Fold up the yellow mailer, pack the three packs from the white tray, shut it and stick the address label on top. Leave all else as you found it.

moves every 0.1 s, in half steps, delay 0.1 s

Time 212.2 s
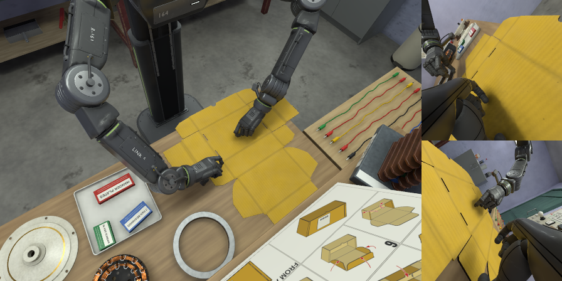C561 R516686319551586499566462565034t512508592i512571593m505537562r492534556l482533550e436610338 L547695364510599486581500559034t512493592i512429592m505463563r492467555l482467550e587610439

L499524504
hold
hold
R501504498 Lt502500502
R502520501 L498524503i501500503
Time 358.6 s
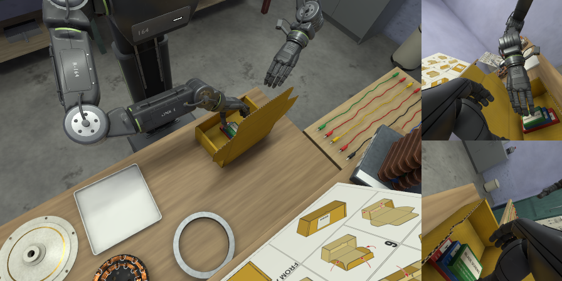C561 R531670363532591472578492562062t512502604i518576605m503576606r490577602l477578591e435625324 L558641382479593469550537578062t513498604i517424605m504423605r490423602l477422590e577592485

R395438450522514497500
R386446423527516497500
R381452409530518497500
R378454402531520495500
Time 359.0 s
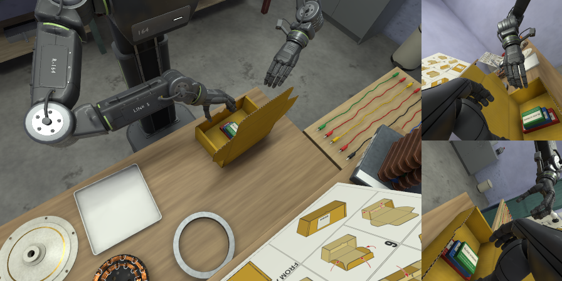C561 R516659359532592479582485555062t512502604i518576605m503576606r490577602l477578591e418619320 L558641382479593469550537578062t513498604i517424605m504423605r490423602l477422590e577592485

R378454399531520495500
R379454398531520495500
R379454398531522495500
R379454398529522494500
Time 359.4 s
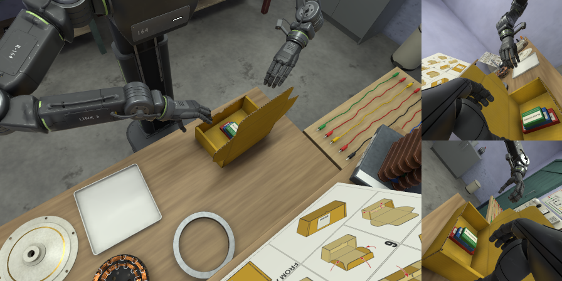C561 R497652344532594491587475543062t512502604i518576605m503576606r490577602l477578591e391607323 L558641382480593469550537578062t513498604i517424605m504423605r490423602l477422590e577592485

R378454397529522494500
R378454397529522494500
R397460414526518495500
R435472444
